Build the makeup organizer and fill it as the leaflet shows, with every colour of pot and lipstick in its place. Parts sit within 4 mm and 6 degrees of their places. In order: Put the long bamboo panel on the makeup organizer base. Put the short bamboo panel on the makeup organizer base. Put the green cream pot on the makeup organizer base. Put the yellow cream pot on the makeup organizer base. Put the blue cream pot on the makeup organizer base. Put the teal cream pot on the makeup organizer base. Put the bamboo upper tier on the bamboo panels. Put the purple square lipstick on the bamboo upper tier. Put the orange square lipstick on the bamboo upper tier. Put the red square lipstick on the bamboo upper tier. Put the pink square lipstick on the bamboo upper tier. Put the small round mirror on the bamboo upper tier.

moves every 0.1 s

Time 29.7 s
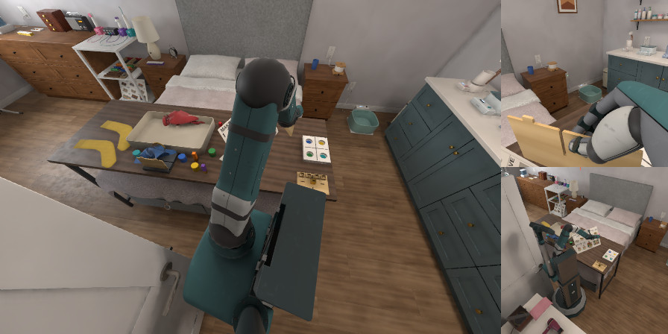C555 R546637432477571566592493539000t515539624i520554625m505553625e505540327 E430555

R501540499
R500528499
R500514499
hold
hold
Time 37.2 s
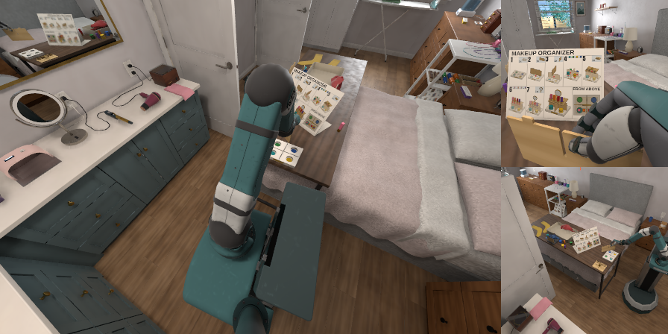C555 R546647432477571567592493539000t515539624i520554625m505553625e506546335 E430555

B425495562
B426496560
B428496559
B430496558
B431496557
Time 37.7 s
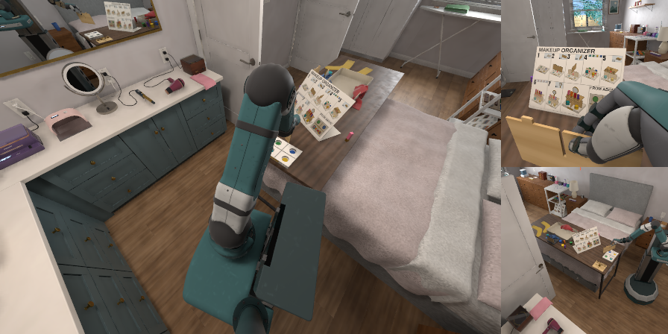C555 R546647432477571567592493539000t515539624i520554625m505553625e506546335 E430555

B433496554
B435497553
B438497551
B441497549
B443497548
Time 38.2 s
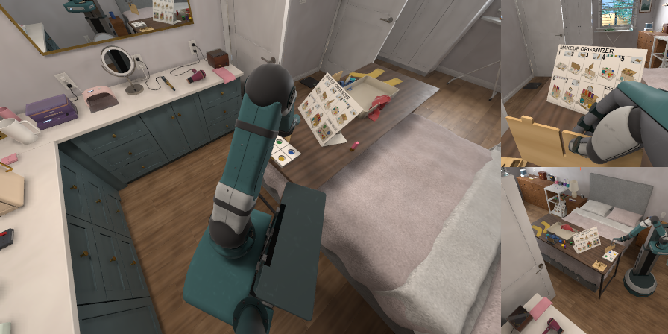C555 R546647432477571567592493539000t515539624i520554625m505553625e506546335 E430555

B446498544
B449498541
R500500500 B451498539
B454498537
B458499534
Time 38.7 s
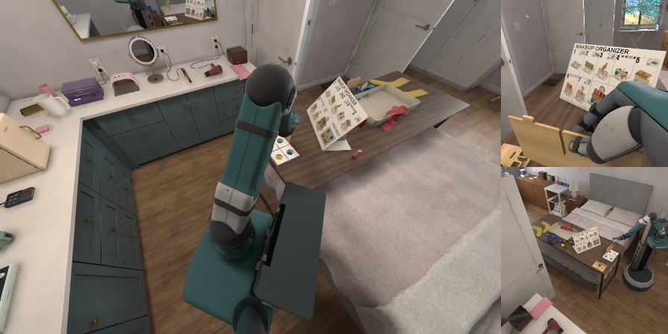C555 R546647432477571567592493539000t515539624i520554625m505553625e507546335 E430555

B461499531
B464499529
B467499527
B471499523
B474499520
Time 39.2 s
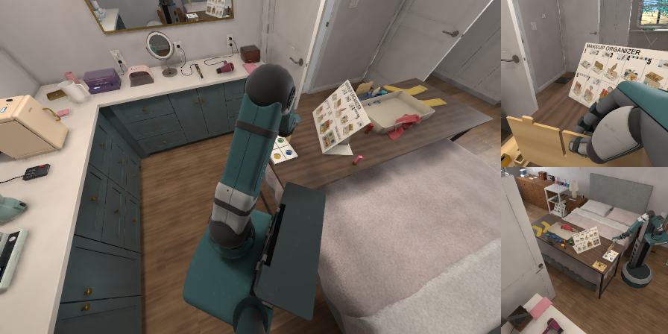C555 R546647432477571567592493539000t515539624i520554625m505553625e508546334 E430555

R500499501 B478500517
R501499500 B482500514
B486500512
B489500510
B492500507
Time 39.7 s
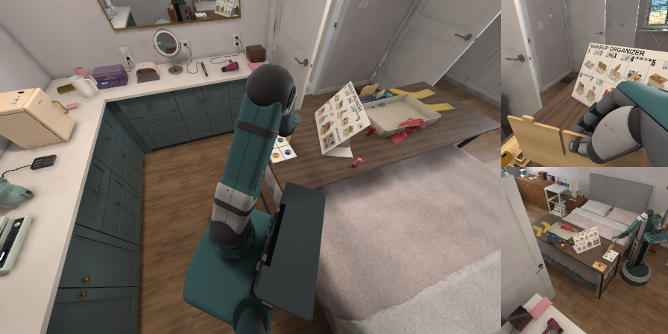C555 R547647432478571567592493539000t515539624i520554625m505553625e508546334 E430555

R500500500 B496500505
hold
hold
hold
hold
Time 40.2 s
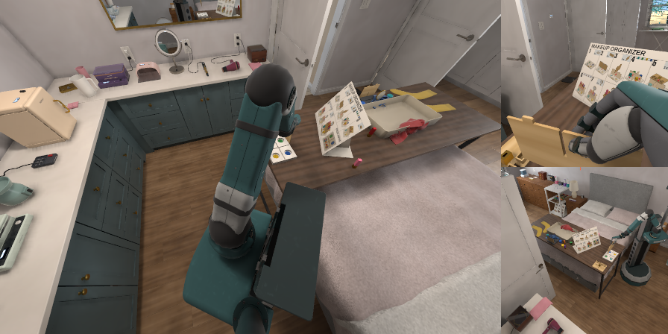C555 R547647432478571567592493539000t515539624i520554625m505553625e509546334 E430555

hold
R499509498501500500500 B500500500
R499520496502501500500
R499533493503502501500
R499541491504502501500
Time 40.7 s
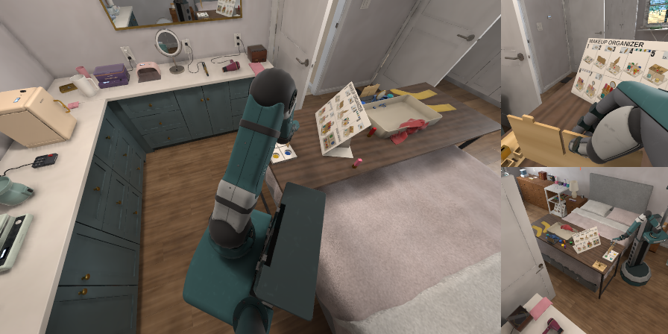C555 R546656430478569569593492537000t515539624i520554625m505553625e511549338 E430555

R498544490505502501500
R498542491505502501500
R499533494
R500523497
R500511499
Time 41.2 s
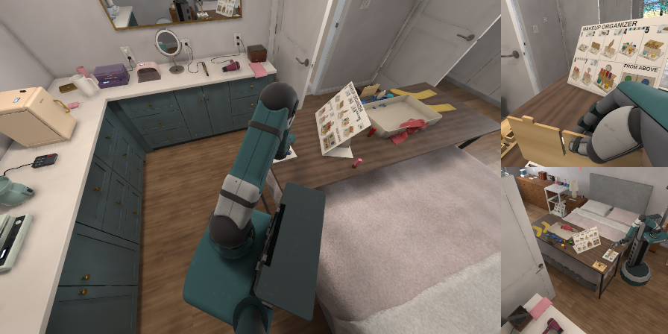C555 R546673427479565573593491535000t515539624i520554625m505553625e516562348 E430555

hold
hold
R500502500501501501500
R501503500
R501504500501501501500
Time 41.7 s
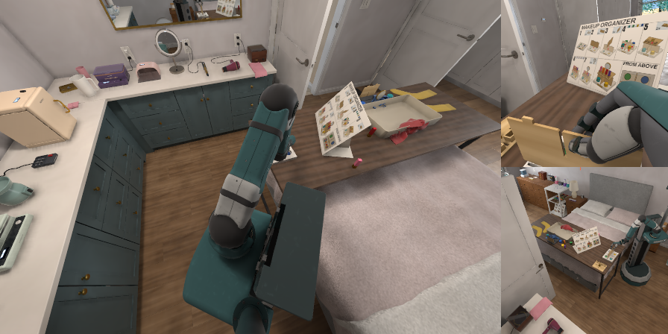C555 R546674427479564574594492534000t515539624i520554625m505553625e517563349 E430555

R500503500
R500503500
R500504500
R500505500
R500506500
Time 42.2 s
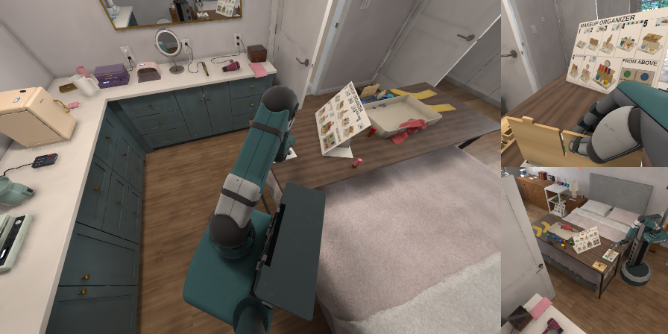C555 R546677427479564574594492533000t515539624i520554625m505553625e517565350 E430555

R500504498
R500502497500500499500
R500500497
R500500498
R500501499
